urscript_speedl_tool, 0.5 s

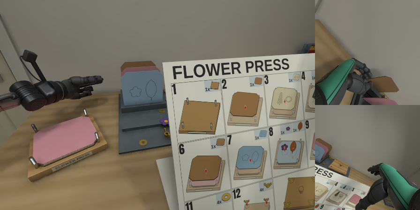R 337 -19 216, 0 90 43, -1 -43 90, 96, tips 15 -12 123, 21 106 124, 4 106 125, -13 107 122, -28 104 102. L -225 204 521, 84 3 54, 51 -37 -78, 10, tips 15 -34 124, 24 -59 125, 7 -59 125, -10 -40 66, -22 -39 59. Base. Head -1 13. Camera 319, 0 52 85, 100 0 0

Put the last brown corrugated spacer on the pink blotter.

speedl(in_tool([0.000, 0.000, 0.000, 0.00, 0.00, 0.00]), a=5) # right
rq_move(0) # right
set_thumb([0.000, 0.000, 0.000]) # right
set_index([0.000, 0.000, 0.000]) # right
set_middle([0.000, 0.000, 0.000]) # right
set_ring([0.000, 0.000, 0.000]) # right
set_little([0.000, 0.000, 0.000]) # right
speedl(in_tool([-0.007, -0.070, 0.130, -0.13, 0.03, 0.62]), a=5) # left
rq_move(228) # left
set_thumb([0.000, 0.000, 0.000]) # left
set_index([0.000, 0.000, 0.000]) # left
set_middle([0.000, 0.000, 0.000]) # left
set_ring([0.000, 0.000, 0.000]) # left
set_little([0.000, 0.000, 0.000]) # left
set_base([0.000, 0.000, 0.000])
set_head([0.00, 0.00])
